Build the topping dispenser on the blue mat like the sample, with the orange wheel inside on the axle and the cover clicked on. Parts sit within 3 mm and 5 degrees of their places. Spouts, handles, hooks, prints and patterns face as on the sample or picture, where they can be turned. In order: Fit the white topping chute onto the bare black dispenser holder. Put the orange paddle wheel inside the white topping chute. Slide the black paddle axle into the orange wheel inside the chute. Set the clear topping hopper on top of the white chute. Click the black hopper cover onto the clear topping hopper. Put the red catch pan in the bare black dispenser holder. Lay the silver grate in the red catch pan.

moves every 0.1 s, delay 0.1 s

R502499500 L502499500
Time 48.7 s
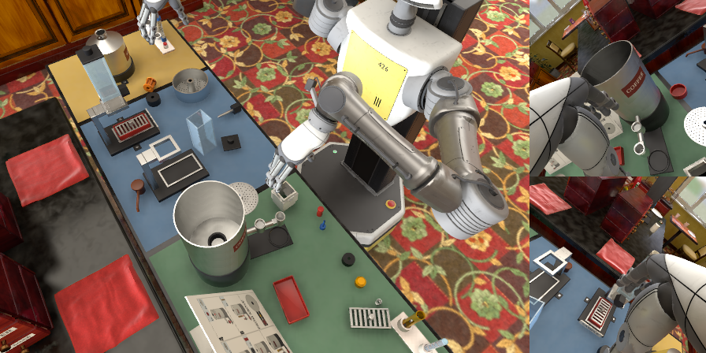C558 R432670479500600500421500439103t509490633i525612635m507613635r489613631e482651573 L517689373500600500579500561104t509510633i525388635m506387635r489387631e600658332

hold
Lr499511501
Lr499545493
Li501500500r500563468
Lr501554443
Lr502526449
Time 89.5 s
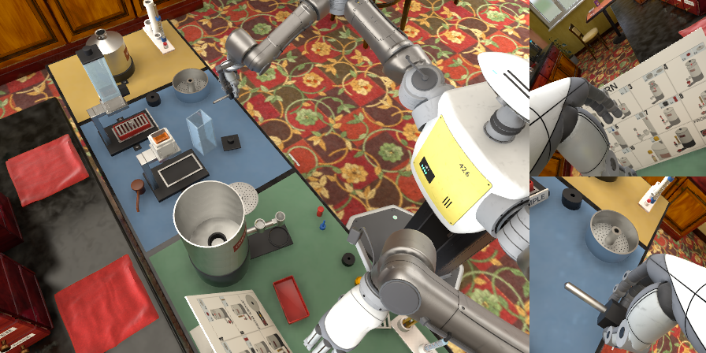C558 R471736485515597479444526578030t515528634i526574635m506574635r489547560e559663516 L532684280500600500572500569072t511493634i525405635m507405635r489457571e620633244

R496447481t501519495
R495448478499500499500t501520494
R494451474t501520494
R491459467t501520494
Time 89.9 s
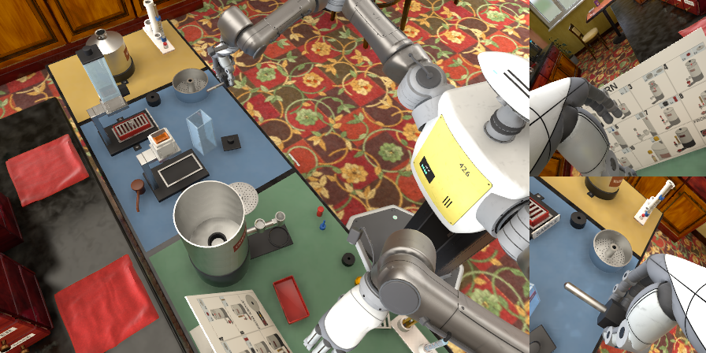C558 R469714477516596477444528578030t515528634i526574635m507574635r489547560e556658513 L532684280500600500572500569072t511493634i525405635m507405635r489457571e620633244

R489469459t501520494
R488486453500500499500t501521494i499490497
R487502450499500499500t501521494
R487515451t501521494e469505471
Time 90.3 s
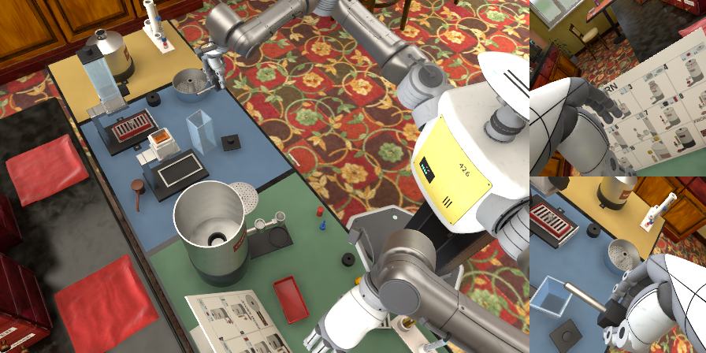C558 R464704459517596477444529578030t515528634i526574635m507574635r489547560e546656504 L532684280500600500572500569072t511493634i525405635m507405635r489457571e620633244

R487523454t501522494e471507471
R484524460t501522494m500490497
R481522467499500500500t501522494i498489498
R482516476t501522494
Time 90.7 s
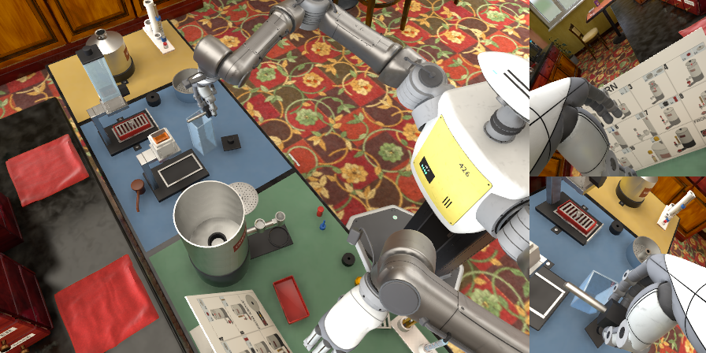C558 R457714441518596476445530578030t515528634i526574635m507574635r489547560e534659492 L532684280500600500572500569072t511493634i525405635m507405635r489457571e620633244

R485509485t501522494
R491503493t501522494i499490497
Rt501521494m499491497
Rt500520494
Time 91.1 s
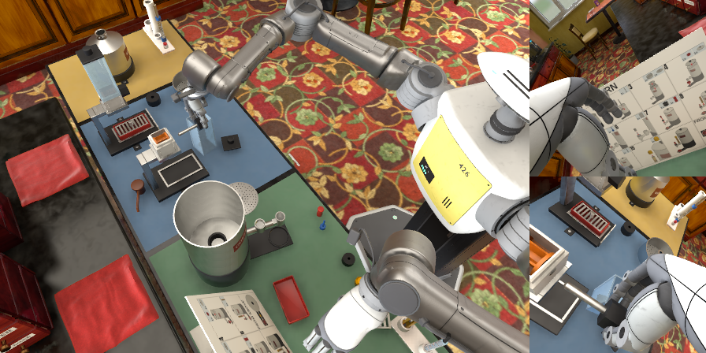C558 R452718435518595476445530578030t515528634i526574635m507574635r489547560e528662484 L532684280500600500572500569072t511493634i525405635m507405635r489457571e620633244

Rt500520494
Rt500521494
Rt501522494m500490497
Rt501522494
R501499501t500522494
Rt500522494
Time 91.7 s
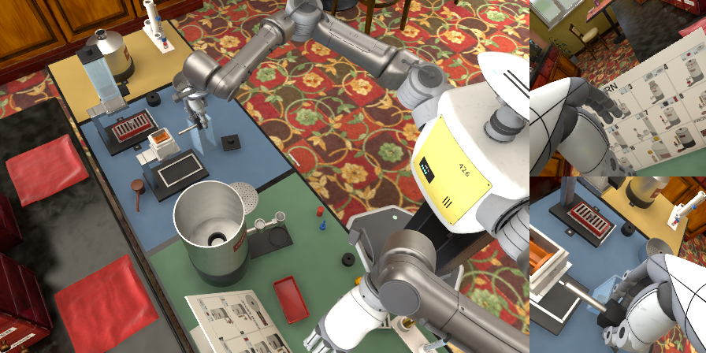C558 R452718435518595476445530578030t515528634i526574635m507574635r489547560e528662484 L532684280500600500572500569072t511493634i525405635m507405635r489457571e620633244

Rt500522494
Rt500521494
Rt500521494
R499498499t500521494m499491497
R495497496499501500500t500521494
R492497494t500521494
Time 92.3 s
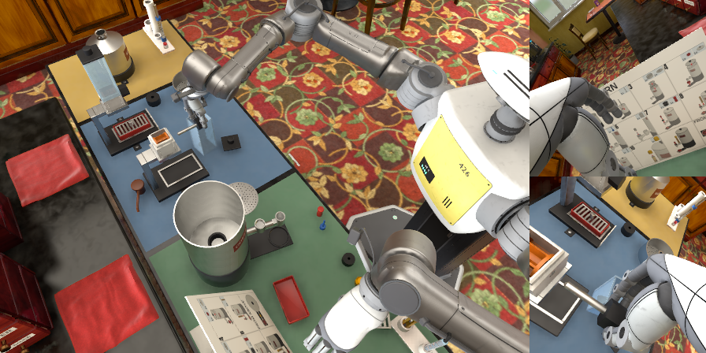C558 R451718435518595476445530578030t515528634i526574635m507574635r489547560e528662484 L532684280500600500572500569072t511493634i525405635m507405635r489457571e620633244

R492498494t500521494
R493498495500500501500t500522494
R494498495t500522494
R495498496t500522494m500490497
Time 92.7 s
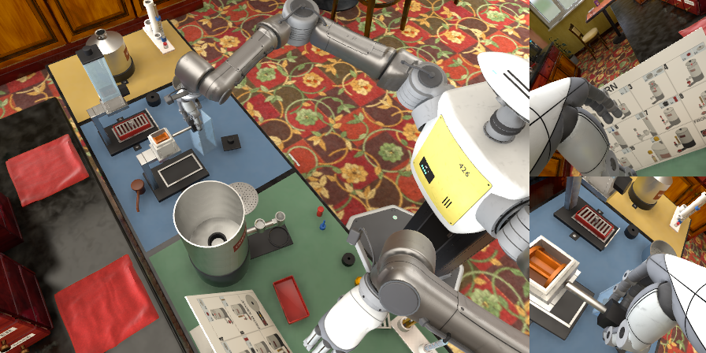C558 R447717432518595475445531578030t515528634i526574635m507574635r489547560e525663480 L532684280500600500572500569072t511493634i525405635m507405635r489457571e620633244

R496499497t500521494
R497499497t500521494
Rt500521494
Rt500521494
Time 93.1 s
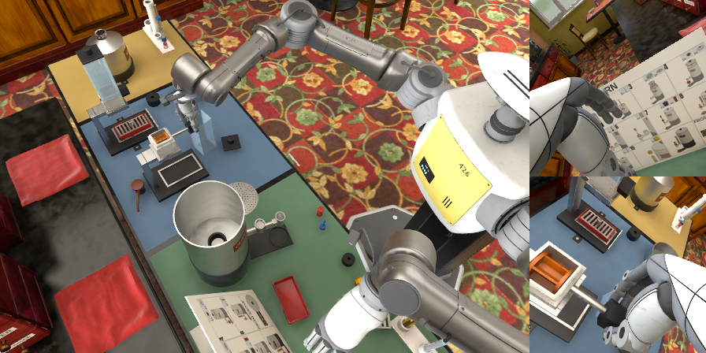C558 R445717431517595475445531578030t515528634i526574635m507574635r489547560e524663478 L532684280500600500572500569072t511493634i525405635m507405635r489457571e620633244

Rt500521494
Rt500521494
R500499500t500521494
R498499499t500521494
R497498497500500499500t500521494
R496496496501500498500t500521494
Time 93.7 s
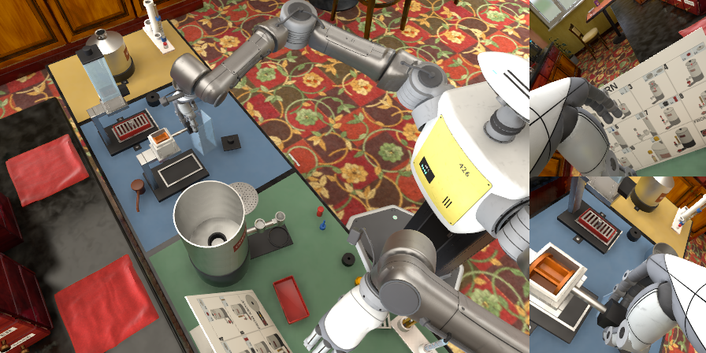C558 R445717431517595475445531578030t515528634i526574635m507574635r489547560e524664477 L532684280500600500572500569072t511493634i525405635m507405635r489457571e620633244

R495494495503500497500t500521494
R494494495503500496500t500521494
R492495494502500497500t500522494i499491498
R491497493502500498500t500522494m499491497
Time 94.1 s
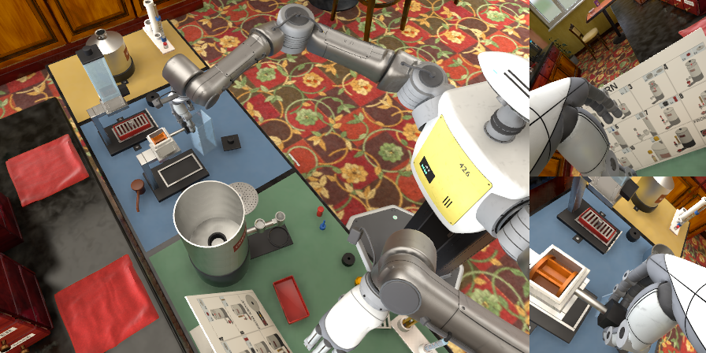C558 R443716429522595477447531579030t515527634i526574635m507574635r489547560e521663471 L532684280500600500572500569072t511493634i525405635m507405635r489457571e620633244

R490498491t500522494
R489499491t500521494
R489499492500500500500t500521494
R490500492t500521494
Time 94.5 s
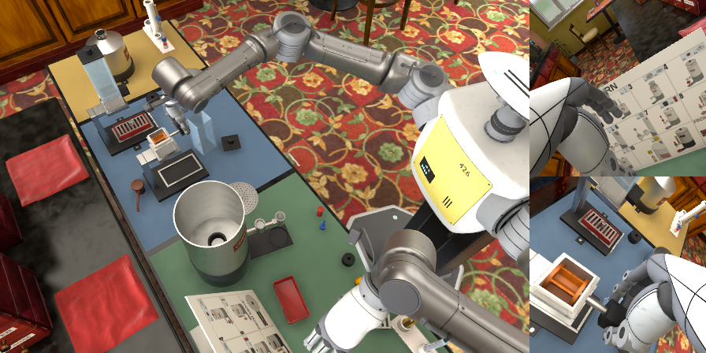C558 R439715427524595479447531579030t515527634i526574635m506574635r489547560e518664463 L532684280500600500572500569072t511493634i525405635m507405635r489457571e620633244

R490500492t500521494
R491500492t500521494
R492500493t500521494
R493500494t500521494
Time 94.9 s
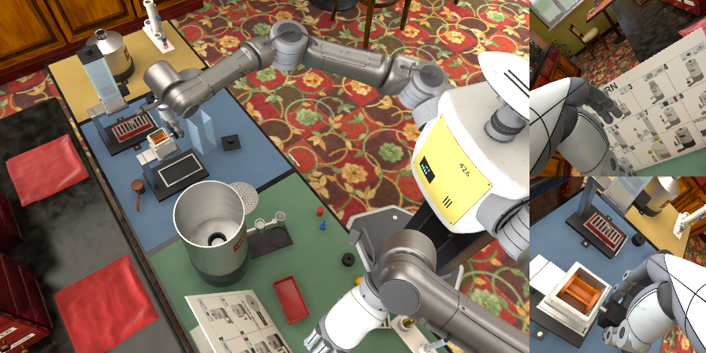C558 R435715424525595479447531579030t515527634i525574635m506574635r489547560e516665456 L532684280500600500572500569072t511493634i525405635m507405635r489457571e620633244

R495499496t500521494
Rt500521494
Rt499521494
Rt499521494
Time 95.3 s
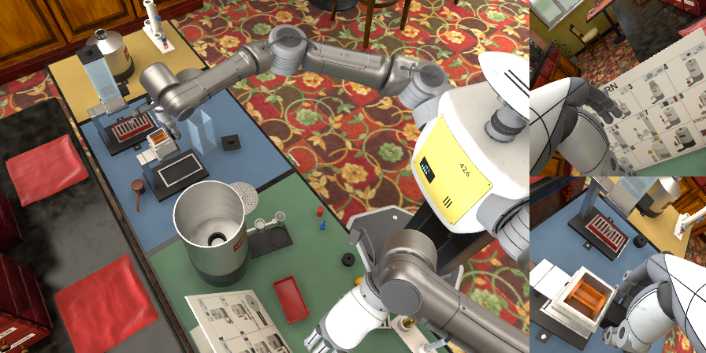C558 R433716423525595479448531579030t515527634i525574635m506574635r489547560e515666453 L532684280500600500572500569072t511493634i525405635m507405635r489457571e620633244

Rt499521494
R500500499t499511498i500495499m500495499e501498498
R503501500498500503500t500501500i501500500m500499500
R504502502497500505500t500499500i500501500m500501500
R505504503496499506500i500501500
R505502502497499505500t500500499i500501500m500501500
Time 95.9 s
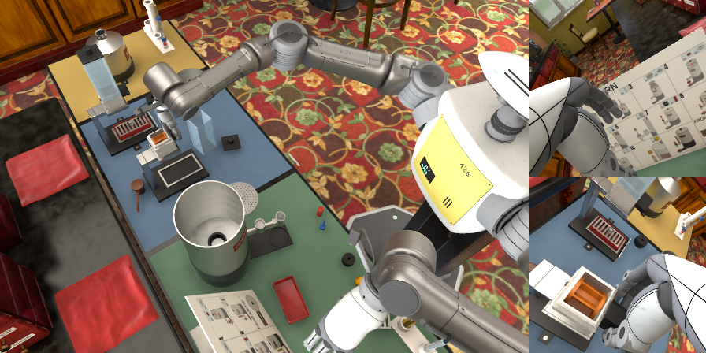C558 R433716423521595477447531579032t514525635i525574635m506574635r489547560e516665458 L532685280500600500572500569072t511493634i525405635m507405635r489457571e620633244

R504501501t500499500i500502500m500501500
R507499504t499495500i500505500m500505500
R516499510t499493500i500509500m500509500r500498505
R522498513t499495500i501508500m500507500r500497507
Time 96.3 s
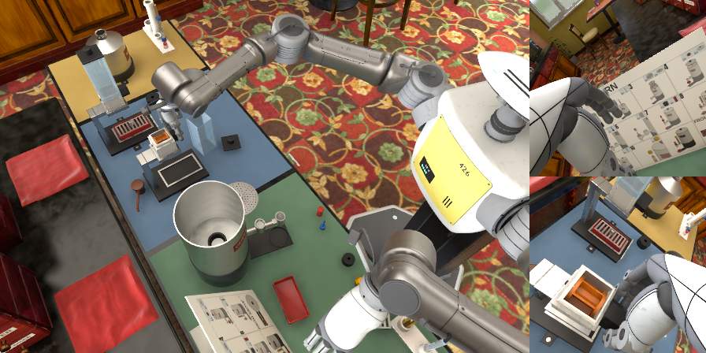C558 R435717424517595475445530578037t514524634i525577635m506577635r489547560e518665464 L532684280500600500572500569072t511493634i525405635m507405635r489457571e620633244

R520498510i501503500m500503500r500497507
R516496499r500499506
R514493486i500498500
R510492482500500499500r500500503
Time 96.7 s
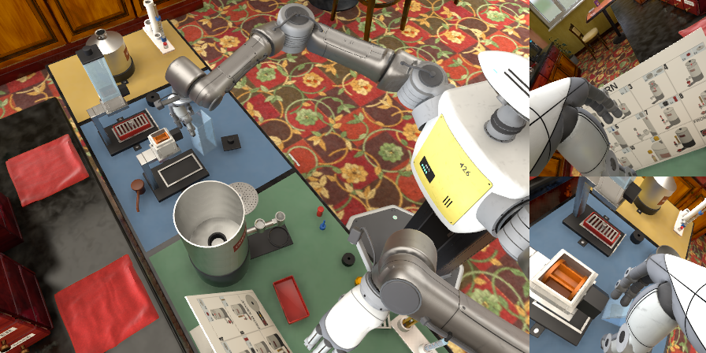C558 R443717427517595475445530578048t513519634i526584635m506583635r489543568e522664473 L532684280500600500572500569072t511493634i525405635m507405635r489457571e620633244

R503495488501500498500
R497495494502500497500
R493494496503500495500
R492494495503500495500
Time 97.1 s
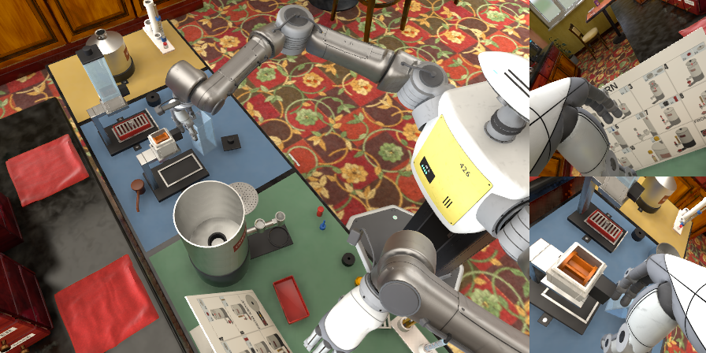C558 R444714422519595476446530578048t513519634i525583635m506583635r489543571e520663469 L532684280500600500572500569072t511493634i525405635m507405635r489457571e620633244

R493496493502500496500
R494498494
Ri502501500
R498501497
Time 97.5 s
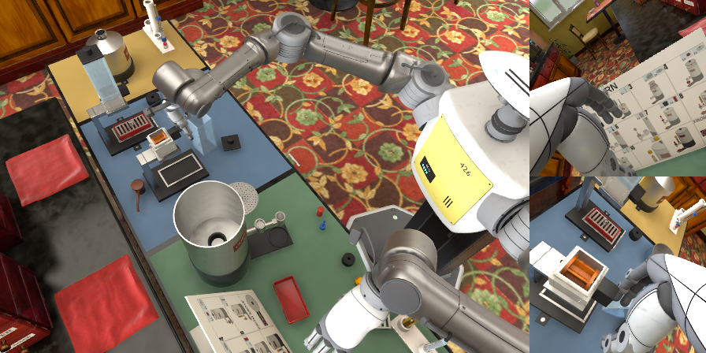C558 R442712421525595479449531580047t513519634i523582635m506583635r489543571e518662461 L532684280500600500572500569072t511493634i525405635m507405635r489457571e620633244

Re499499495
Ri504502501
R498500497500498500500
Ri505501501
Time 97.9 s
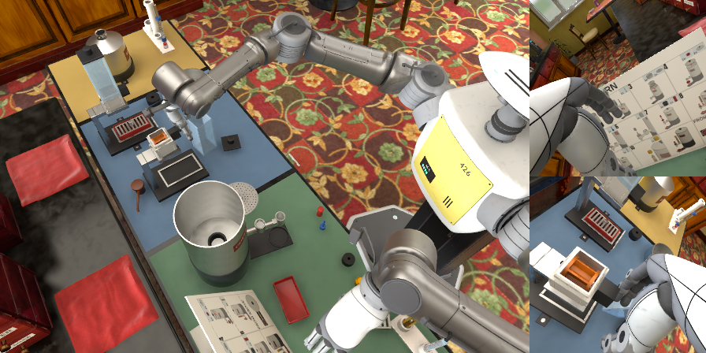C558 R442712420524595479449531580048t513519634i522582635m506583635r489543571e518662460 L532684280500600500572500569072t511493634i525405635m507405635r489457571e620633244

hold
R501501498i506501500
R506500501
R508501503i506500500
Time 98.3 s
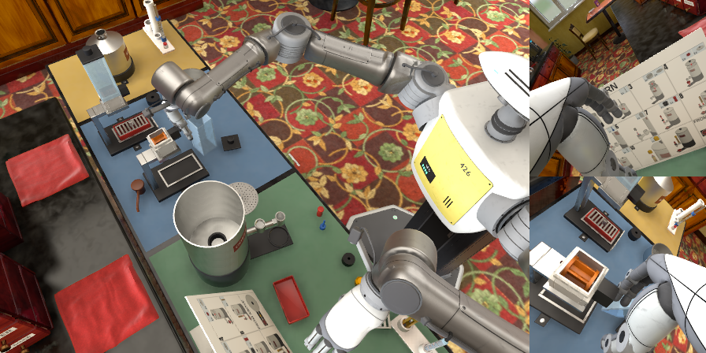C558 R442712421524595480449530581048t513519634i523583636m506583635r489543571e518662460 L532684280500600500572500569072t511493634i525405635m507405635r489457571e620633244

R508504504i505499500
R510498508499498501500
R513485515500498503500i502498499
R513480524500498507500
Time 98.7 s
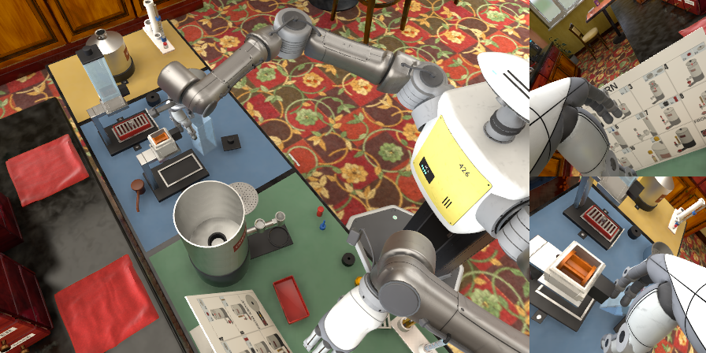C558 R445713422524595480448530580048t513519634i530583636m506583635r489543571e520661466 L532685280500600500572500569072t511493634i525405635m507405635r489457571e620633244

R511487530500496512500i496500500
R509496534500495516500t500497500i496503501m500503500
R507501535500495517500t499494500i496507501m500506500e528500545
R506505536499496517500t499491500i498509500m500509500
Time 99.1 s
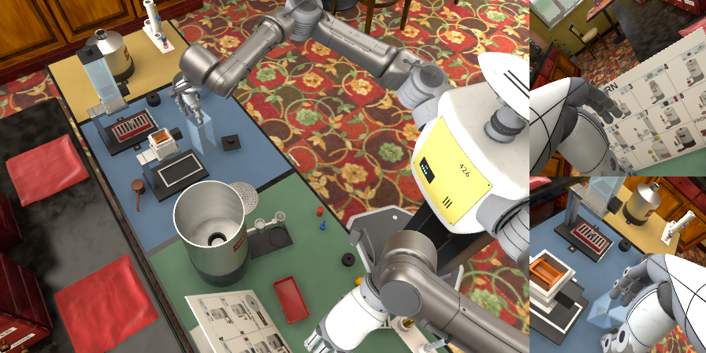C558 R448708434509598481439520577048t513518634i527583636m506583635r489543571e528659483 L532684280500600500572500569072t511493634i525405635m507405635r489457571e620633244

R505506535499496517500t498489500i499511500m500510500
R505513529499496516500
R504523518499496514500
R503529509499497510500
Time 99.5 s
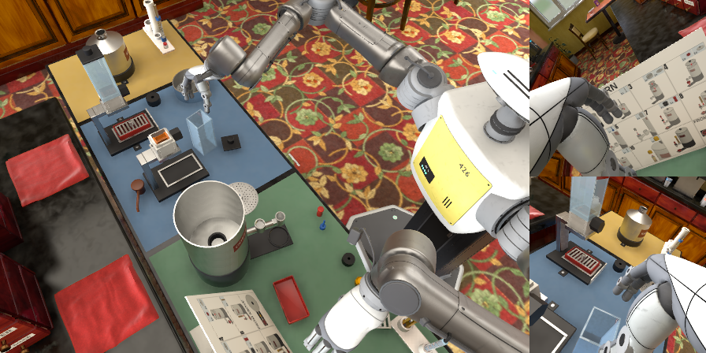C558 R449711448486597480432505573071t511507634i525595636m506595636r489543571e541661501 L532684280500600500572500569072t511493634i525405635m507405635r489457571e620633244

R502527503
R502519500499500501500
R501508499
hold
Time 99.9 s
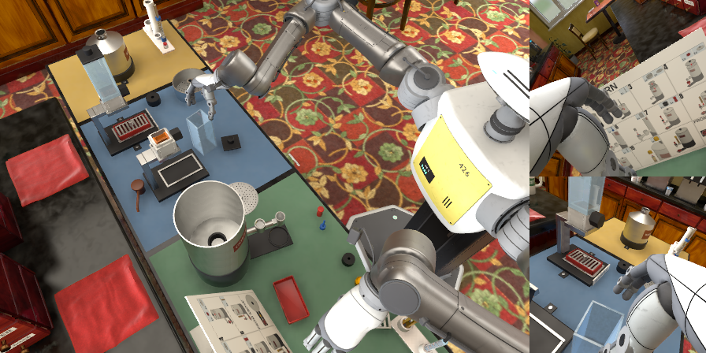C558 R449722451478595478429500571074t511505634i525596636m506596636r489543571e544666505 L532684280500600500572500569072t511493634i525405635m507405635r489457571e620633244

hold
R502499500
R499504498
R495513494
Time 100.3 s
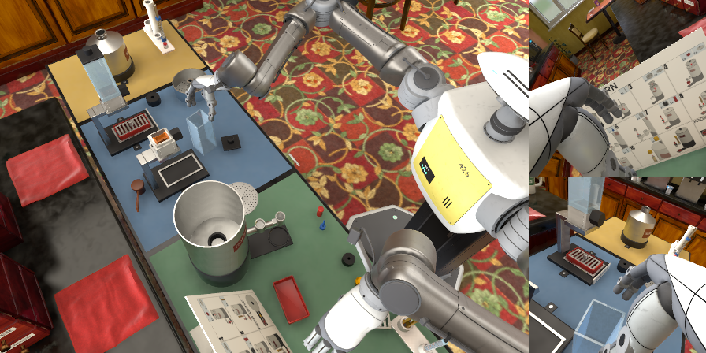C558 R449723451478595478429500571074t511505634i525596636m506596635r489543571e544666505 L532684280500600500572500569072t511493634i525405635m507405635r489457571e620633244

R495520492500501500500
R497523495e491508493
R500521499t500501500i500499500m500498500
R502516500t500503500i500498500
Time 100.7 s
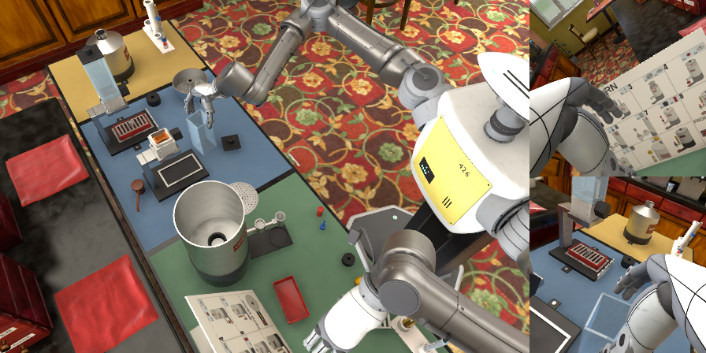C558 R447730448478595478430500572074t511505634i525596636m506596635r489543571e541669503 L532684280500600500572500569072t511493634i525405635m507405635r489457571e620633244

R502510500t500499500i500502500m500499500
Rt500506500i500498500m500496500r500500499
Rt500499500i500501500m501500500r500500501
Rt500503500i500496500m500498500r500500501
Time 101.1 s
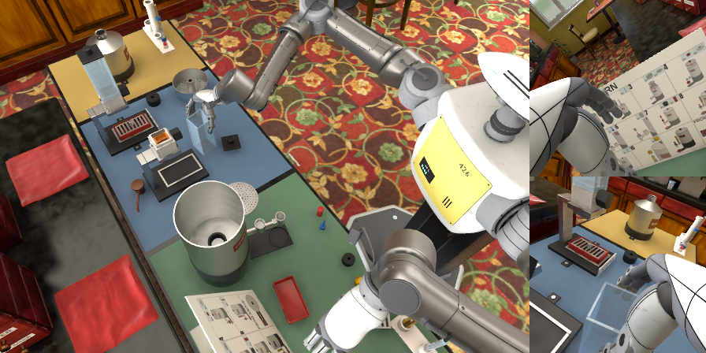C558 R447736448478595478430500571072t511507634i525596636m506594636r489543571e540671503 L532684280500600500572500569072t511493634i525405635m507405635r489457571e620633244

Rt501504500i500494500m500496500
Rt501508500i500491500m500495500
Rt501508500i500492500m500495500r500500499
Rt500503500i500497500m500495500
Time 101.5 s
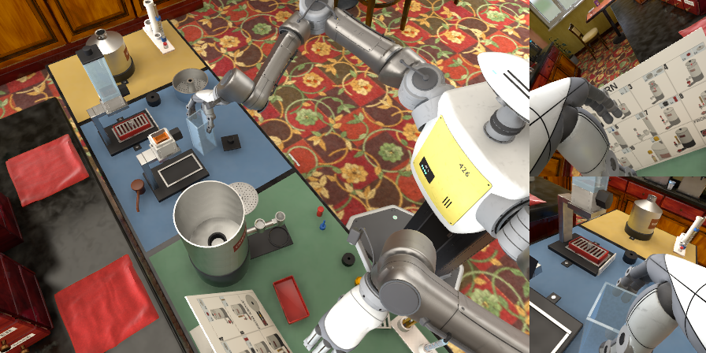C558 R447735448478595478430500571061t512512634i525589636m507589636r489543572e540671503 L532684280500600500572500569072t511493634i525405635m507405635r489457571e620633244

R501499500t500503499i500498499m500497499
Rt501516498i500492499m500493498r500500497
Rt502528495i499487498m500488497
Rt502529494i499486498m500487497r500500497
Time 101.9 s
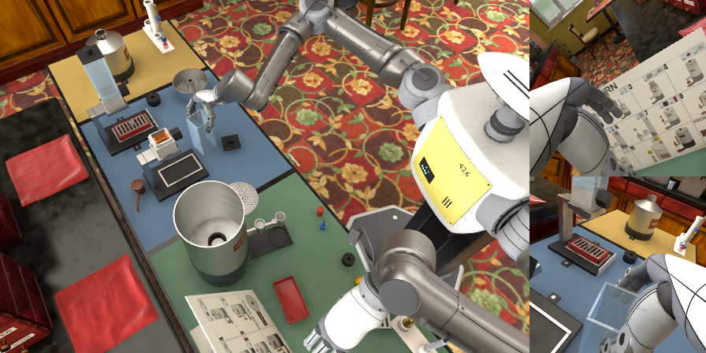C558 R447736448478595478430500571056t513514634i526586635m507586635r489543570e540671503 L532684280500600500572500569072t511493634i525405635m507405635r489457571e620633244

Rt502527495i499485498m499486497r500500497
Rt501524496i499487498m499487497r500500497
Rt501521497i499488499m499488498r500500497
Rt501518497i499490499m500490498r500501497
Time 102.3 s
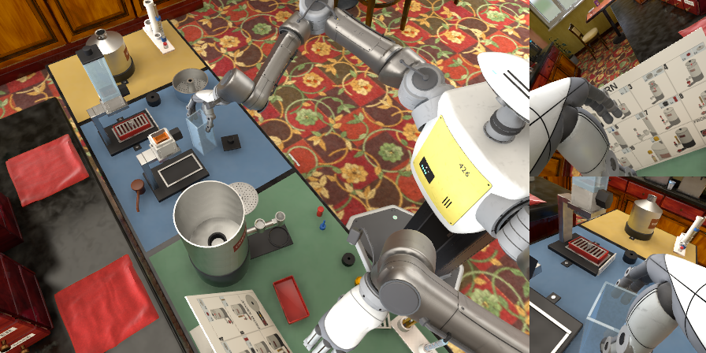C558 R447736448478595478430500571055t513515634i526586635m507586635r489543566e540671503 L532684280500600500572500569072t511493634i525405635m507405635r489457571e620633244

R501495500t501515498i499492499m500492499r500501497
R501480500t501513498m500493499r500501497
R501462500t501513499i499493499r500501497
R502449499500502500500t501513499
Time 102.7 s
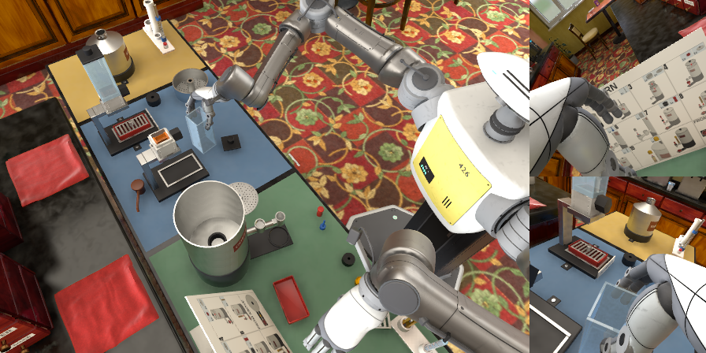C558 R447731449478595478430500572055t513514634i526586635m507586635r489545562e541670503 L532684280500600500572500569072t511493634i525405635m507405635r489457571e620633244

R502443499500503500500t501514499r500501499e501480496
R502441499500504500500t501516499r500502499e500478494
R501442499500504500500t501516498i500493499e498480492
R500442498500504500500t501516498e495483489
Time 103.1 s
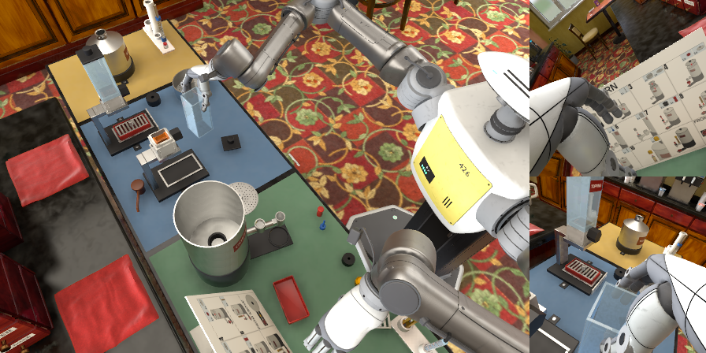C558 R448707448477595479433500575055t513514634i525586635m507586635r489546560e542661502 L532684280500600500572500569072t511493634i525405635m507405635r489457571e620633244

R498442495500504500500t501515498m500492498e492483485
R493444488500503500500t501515498e486483478
R488448481501503500500t501515498e480484470
R481457471501504500500t501515499m499493499e474486460
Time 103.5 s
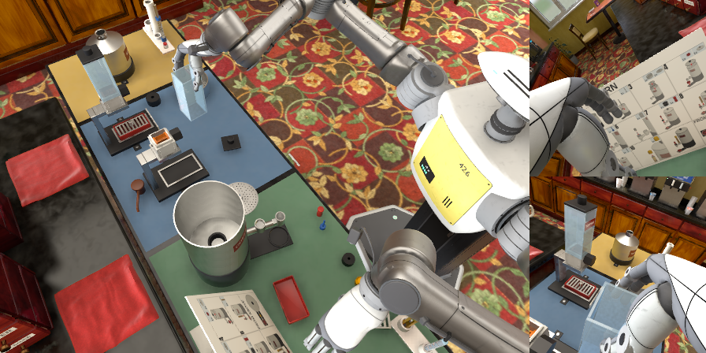C558 R445684445476595480437501578055t513514634i526585635m507586635r489547560e540654497 L532684280500600500572500569072t511493634i525405635m507405635r489457571e620633244

R476467463500504500500t501515499
R472478457500504501500t501515499
R470487455500504501500t501516498
R472499458500503501500t501515498
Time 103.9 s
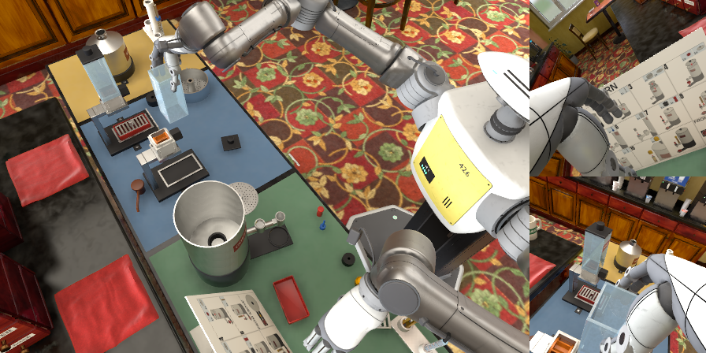C558 R434671429475595481442501581055t513514634i526585635m507586635r489547560e529648478 L532684280500600500572500569072t511493634i525405635m507405635r489457571e620633244

R477507463500503501500t501515498
R486515478t501515498
R496519491t501515499i499493500e495508492
R501514500t501515499
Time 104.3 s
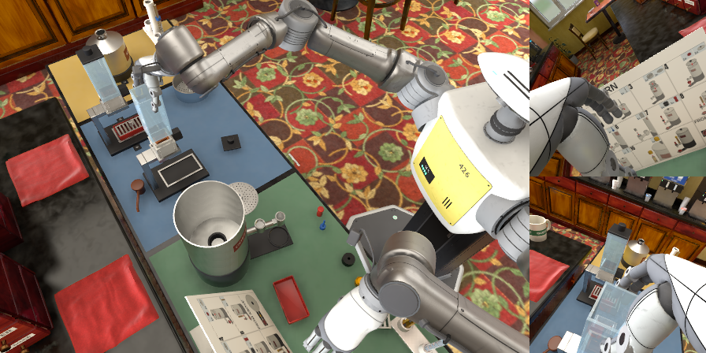C558 R426675416475595482445501583055t513514634i526586635m507586635r489547560e521650459 L532685279500600500572500569072t511493634i525405635m507405635r489457571e620633244

R502505502500500501500t501515498
Rt501515498
Rt501514498
R500500500t501514498
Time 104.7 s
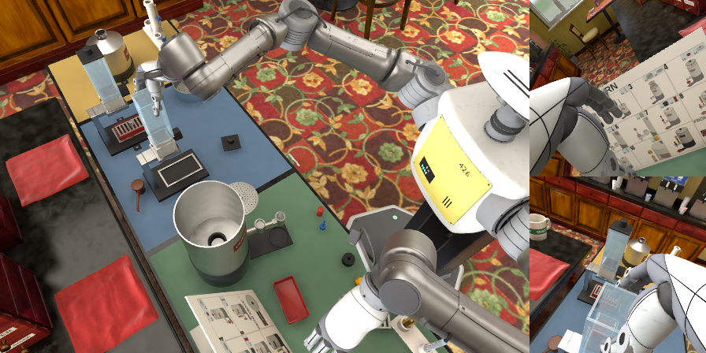C558 R426678416474595482445500583055t513514634i526586636m507586635r489547560e521651460 L532684280500600500572500569072t511493634i525405635m507405635r489457571e620633244

R500504502t501514498
R499507503t501514498
R499508503500500501500t501515498
R500507502t501515498
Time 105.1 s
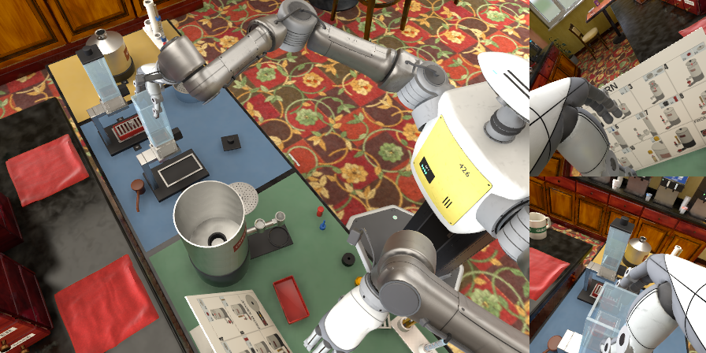C558 R425680417474595482445500583055t513514634i526586636m507586635r489547560e520652461 L532684280500600500572500569072t511493634i525405635m507405635r489457571e620633244

R501507501t501515498
R502508500t501515499
R502509500t501514499
R501510501t501514499
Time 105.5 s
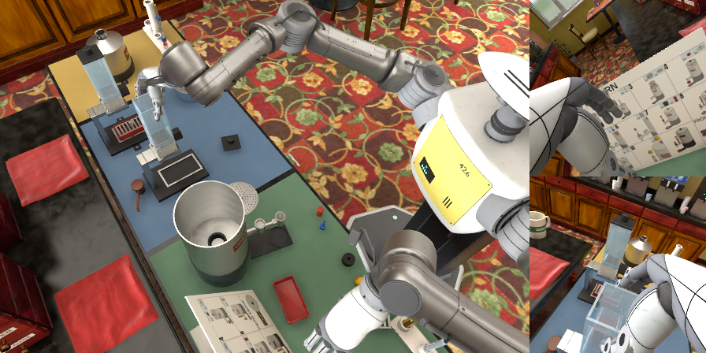C558 R425683417473595483445500583055t513514634i526586636m507586635r489547560e520654462 L532684280500600500572500569072t511493634i525405635m507405635r489457571e620633244

R500511501t501515498
R500513501t501515499
R500513501t501515499m500493499
Rt501515499i499492499m500492499
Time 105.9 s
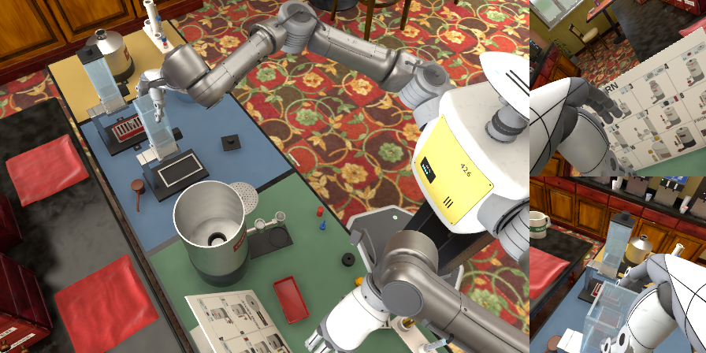C558 R425684417472594482445499583055t513515634i526586636m507586635r489547560e520655463 L533684280500600500572500569072t511493634i525405635m507405635r489457571e620633244

Rt501516499i499491499
Rt501516498m499491499
R499511501t501516498
R500507500t501517498
R500502501t501517498
R500498501t501516498
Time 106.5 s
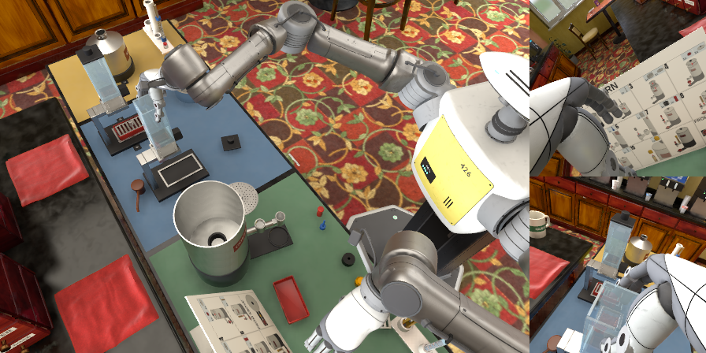C558 R425684417473595482445500583055t513514634i526586635m507586635r489547560e520655462 L532685280500600500572500569072t511493634i525405635m507405635r489457571e620633244

R500495501t501516498
R501495500t501516498
R502496500t501516498i499492499m500492498
Rt501515498
